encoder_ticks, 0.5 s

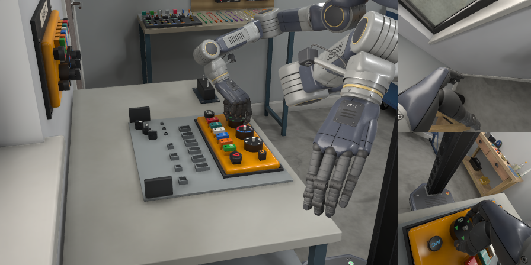R joints 58 74 -97 82 110 -91 -106, 390 -238 48, 1 0 -100, -64 77 -1, 33, tips 15 13 124, 14 77 125, 7 45 63, -10 43 56, -22 42 51. L joints -1 82 58 91 -58 -93 -35, 471 506 282, 0 0 -100, -73 -68 0, 96, tips 15 12 123, 21 -106 124, 4 -106 125, -13 -107 122, -28 -104 102. Torso joints 608. Base. Camera 785 1051 673, -18 -88 -45, -98 21 -1
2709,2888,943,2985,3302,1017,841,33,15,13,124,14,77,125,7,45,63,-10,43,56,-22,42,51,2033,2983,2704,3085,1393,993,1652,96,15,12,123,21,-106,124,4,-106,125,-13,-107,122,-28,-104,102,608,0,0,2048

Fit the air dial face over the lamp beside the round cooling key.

2710,2890,951,2990,3306,1010,849,18,18,47,116,18,47,117,7,44,63,-10,43,56,-22,42,50,2033,2986,2702,3084,1391,991,1652,96,15,12,123,21,-106,124,4,-106,125,-13,-107,122,-28,-104,102,607,0,0,2048
